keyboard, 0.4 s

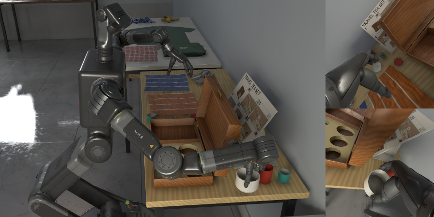R 300 781 994, -14 99 4, 28 0 96, 76, tips 15 1 124, 24 91 125, 6 93 125, -10 41 57, -22 41 52. L 80 648 1673, 0 100 0, -96 0 28, 96, tips 15 12 123, 21 -106 124, 4 -106 125, -13 -107 122, -28 -104 102. Base. Camera 870, 0 45 89, 100 1 0

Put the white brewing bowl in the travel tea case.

R> a23 r17 s32 e1 x15 ring 0 1 -1
